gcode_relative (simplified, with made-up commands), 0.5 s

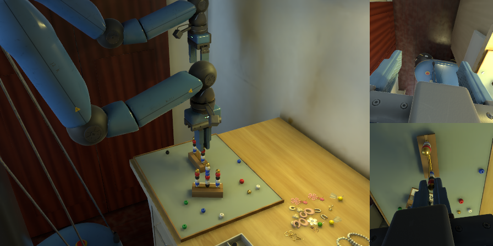R 496 -165 100, 0 0 -100, 99 10 0, 11. L 645 204 197, 0 0 -100, 0 -100 0, 94. Base. Camera 141 -957 695, 30 80 -51, 93 -37 -3

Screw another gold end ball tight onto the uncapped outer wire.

T1 G91 G1 X-0.3 Y0.1 Z-0.1 A0.0 B-0.1 C-55.4 S9.2
